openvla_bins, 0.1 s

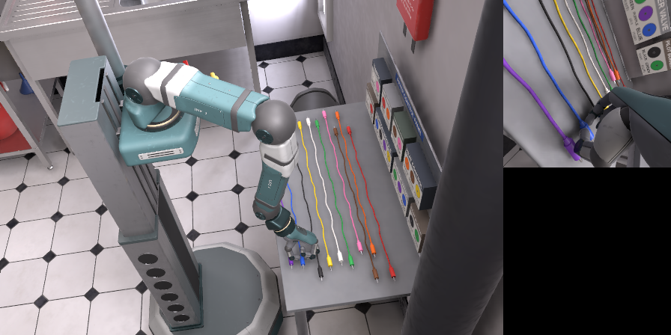R 152 280 1521, 0 90 45, 99 -5 10, 2, tips 18 34 106, 19 58 107, 6 44 67. Camera 1359, -13 -63 -76

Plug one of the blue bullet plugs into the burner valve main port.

132 124 130 128 134 123 0 128 126 129 127 129 129 128 128 128
